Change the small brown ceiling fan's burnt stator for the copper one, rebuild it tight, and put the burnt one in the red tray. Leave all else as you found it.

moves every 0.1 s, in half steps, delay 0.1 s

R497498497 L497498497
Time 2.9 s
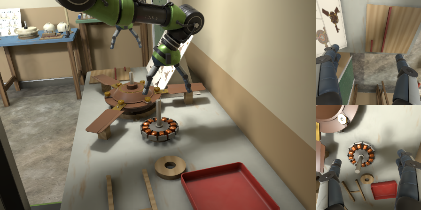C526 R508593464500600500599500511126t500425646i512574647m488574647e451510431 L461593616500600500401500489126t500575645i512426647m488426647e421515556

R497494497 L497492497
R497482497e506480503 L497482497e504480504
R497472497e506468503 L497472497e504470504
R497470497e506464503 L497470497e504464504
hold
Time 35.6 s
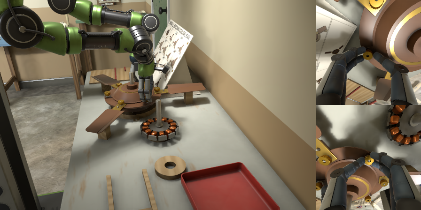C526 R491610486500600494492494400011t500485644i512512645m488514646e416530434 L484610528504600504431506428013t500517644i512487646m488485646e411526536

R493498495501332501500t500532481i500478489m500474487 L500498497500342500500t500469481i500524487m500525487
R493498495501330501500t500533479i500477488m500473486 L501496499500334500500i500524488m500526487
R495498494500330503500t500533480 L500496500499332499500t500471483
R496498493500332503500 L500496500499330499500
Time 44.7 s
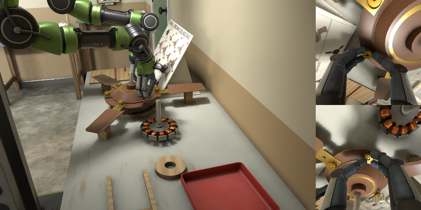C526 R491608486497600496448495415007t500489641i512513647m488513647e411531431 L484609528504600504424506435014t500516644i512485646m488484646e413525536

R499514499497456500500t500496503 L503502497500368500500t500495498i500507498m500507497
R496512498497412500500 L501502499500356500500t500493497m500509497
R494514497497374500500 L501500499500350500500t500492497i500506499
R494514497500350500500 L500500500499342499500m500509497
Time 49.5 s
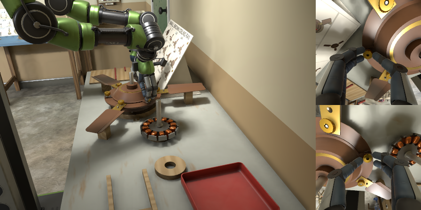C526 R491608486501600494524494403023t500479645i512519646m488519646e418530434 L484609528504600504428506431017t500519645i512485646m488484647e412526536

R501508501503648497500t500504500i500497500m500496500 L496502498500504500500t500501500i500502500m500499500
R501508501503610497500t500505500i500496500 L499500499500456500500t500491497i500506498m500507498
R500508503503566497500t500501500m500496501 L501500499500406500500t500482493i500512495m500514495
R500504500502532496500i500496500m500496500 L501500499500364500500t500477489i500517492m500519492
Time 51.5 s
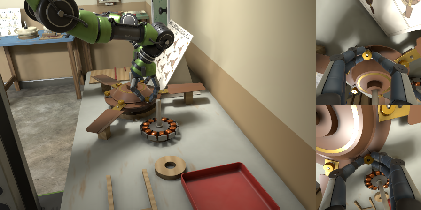C526 R490610486505600501600495505016t500481644i512515647m488514646e434524445 L485609529495600503576506436017t500517644i512484646m488482646e390531535

Rt500499500
Rt500502500 Li500501499
Rt500502500m500501499
hold
R499494499500530500500i500499499 L497496497500530500500
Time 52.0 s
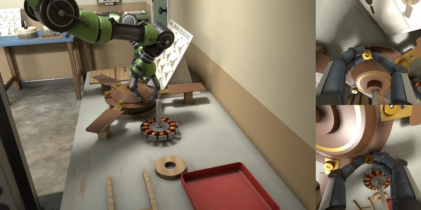C526 R490610486505600501600495506018t500481644i512517646m488516646e434524445 L485609528495600503576506436017t500517644i512484645m488482646e390531535

R499490501500578500500 L496492498500576500500i500502500
R499486501500622500500 L494488497500620500500
R499486501500648500500 L494488497500646500500
R499488501501658501500 L496490496497658500500
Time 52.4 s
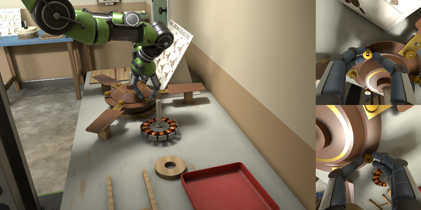C526 R490608486505600497590494457018t500481645i512516646m488516645e430526441 L485608528497600506537507407017t500518644i512484646m488482646e396530536

R499492501503662500500 L496494498497662500500t500499499i500502499
R499496501503664500500 L496498498497662503500
R499500501501664499500 L494504500499662501500t500502501i500499501m500499501
R499502501501662499500 L494506500500634503500t500504502i500502502m500503501
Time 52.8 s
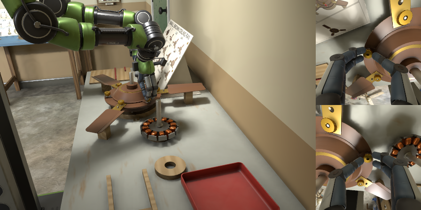C526 R491608486501600494526494404018t500481644i512516646m488516645e419530435 L485608528503600506454507412017t500518644i512485645m488482646e408527536

R500506500501658499500 L494506500500588503500t500504502
R501508501503634497500t500498501i500497501m500498501 L497504500500546503500i500499500m500505500
R501510501503592497500 L497502500500520503500m500505500
R500508503502550496500i500497501m500497501 Lt500493498i500507498m500505498
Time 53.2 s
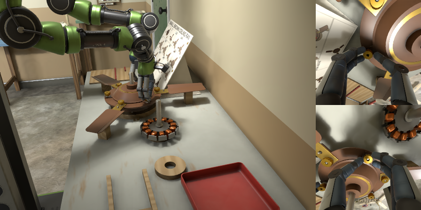C526 R491609486497600495454494412018t500480645i512515646m488515646e411531432 L484609529504600504423506436019t500521646i512484647m488485647e413525535

R500504500500522497500i500495500m500496500 L499496499500504500500t500484494i500515495m500511495
R497502500500492497500t500503499i500498499m500498499 L499494499500484500500t500477490i500520492m500517492
R497500500500448500500t500511496i500492496m500491496 L500494497500444500500t500481491
R496500498500404500500t500519492i500486494m500485494 L500494497500402500500t500481491i500519492m500517493
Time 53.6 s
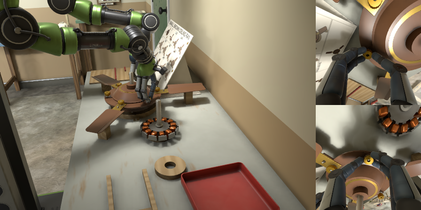C526 R491610486498600495451495413015t500482645i512513646m488514646e411531431 L484609528504600504427506431011t500516644i512488646m488486646e412526536

R496500501500368500500t500521491i500483493m500483493 L502494496500368500500t500484493i500517493m500515494
R494498500501348499500t500520491m500485494 L500494497500350500500t500483492m500517493
R494498500503336500500 L501494499499338499500t500482492i500517493m500518492
R493498498503332503500t500520491 L501494499499334499500
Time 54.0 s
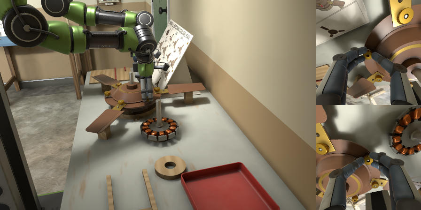C526 R491610486503600494522493403012t500483644i512511646m488512645e418530435 L485609528499600507491507401011t500516644i512489646m488486646e403528536

R493498498503332503500 L501494499500332497500
R493498495500332503500 L501494499500340497500
R493498495500332503500 L500494497499380496500
R493498493500340503500t500515494i500489496m500489496 L500494497
